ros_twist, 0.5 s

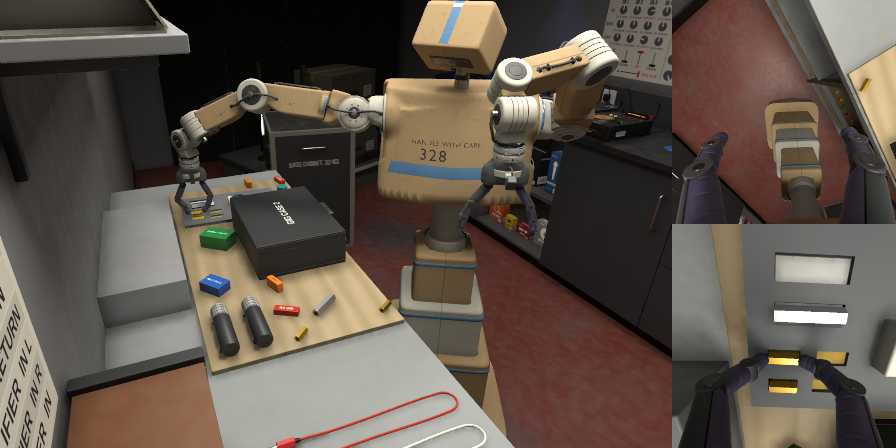R 17 -802 37, 0 0 -100, -47 88 0, 33, tips 0 -26 145, 0 24 146. L 405 59 228, 0 0 -100, 0 -100 0, 126, tips 0 75 146, 0 -74 147. Base. Camera 1357 -148 686, -89 -13 -45, -14 99 -1

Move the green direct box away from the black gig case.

right_twist: {linear: {x: 0.037, y: 0.029, z: 0.062}, angular: {x: 0.00, y: 0.00, z: 0.20}}
right_gripper: {position: 0.073}
right_thumb: {thumb_x: 0.000, thumb_y: -0.038, thumb_z: 0.003}
right_index: {index_x: 0.000, index_y: 0.038, index_z: 0.002}
left_twist: {linear: {x: 0.000, y: 0.000, z: 0.000}, angular: {x: 0.00, y: 0.00, z: 0.00}}
left_gripper: {position: 0.126}
left_thumb: {thumb_x: 0.000, thumb_y: 0.000, thumb_z: 0.000}
left_index: {index_x: 0.000, index_y: 0.000, index_z: 0.000}
cmd_vel: {linear: {x: 0.000, y: 0.000}, angular: {z: 0.000}}
